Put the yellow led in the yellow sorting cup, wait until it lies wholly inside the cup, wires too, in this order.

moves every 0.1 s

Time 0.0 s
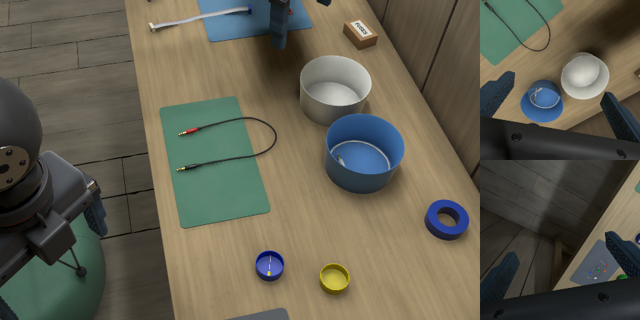C553 R454629312500600500560500580110e354594237 L523627407500600500560500580110e497591529

R499499500500500500460 L498498500
R506499503500503500460
R519499507500508500460
R533501513500512500460 L499499500
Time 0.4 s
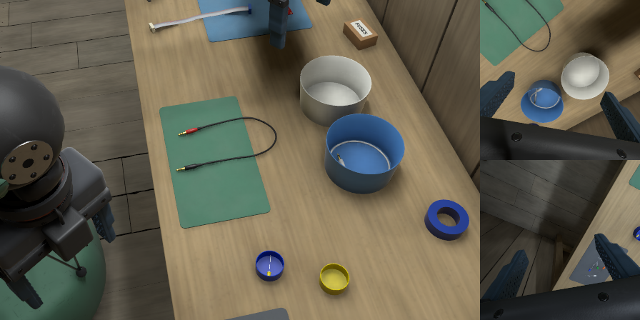C553 R459629314499600500566501575075e358594238 L523627407500600500560500580110e497592529

R545505517500516500460
R550509519500519499460e548498522
R549512518500519499462e546497524
R548516518500519499500
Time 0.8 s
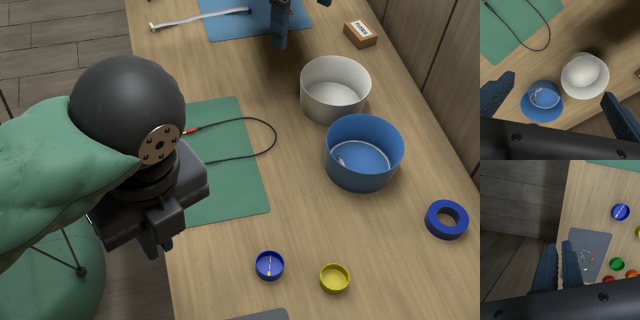C553 R481634322499600500584501555007e376591247 L523627407500600500560500580110e497591529

R546520517500519499500
R544526517500519499500
R542531516500519499500
R538536514500519499500
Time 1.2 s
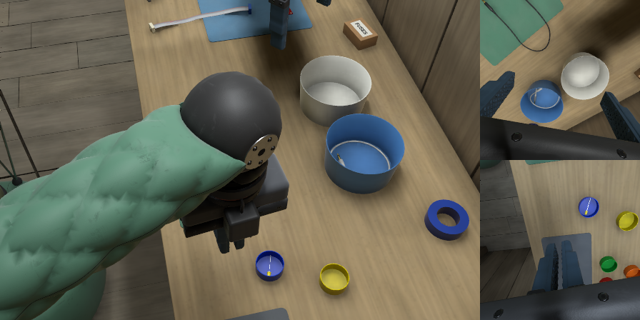C553 R500647329499600500596501529007e393595257 L523627407500600500560500580110e497591529

R533539512500519499500
R525539509500519499500
R517535507500519499500e520517513
R511528504500518499500
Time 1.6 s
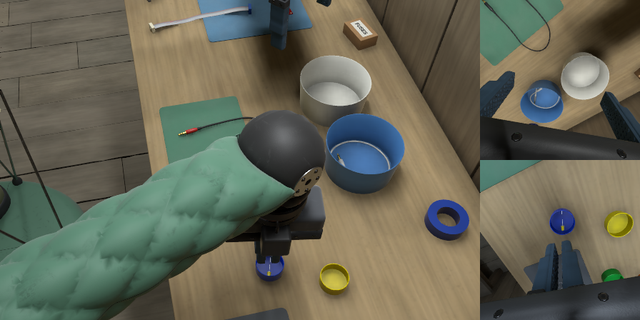C553 R510663333499600500600501501007e403602263 L523627407500600500560500580110e497591529

R506519502500514499500
R502511501500509499500
hold
hold
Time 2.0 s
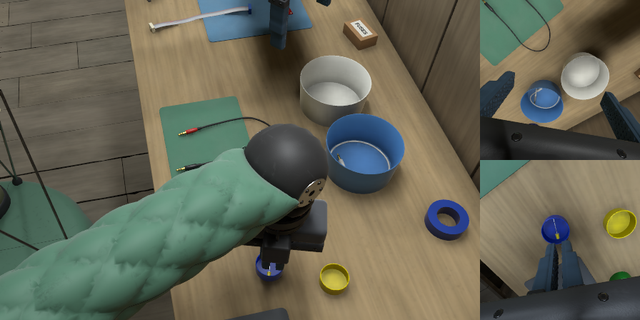C553 R512668333500600500600500490007e405604264 L523627407500600500560500580110e497591529

hold
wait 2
R497497500
hold
hold
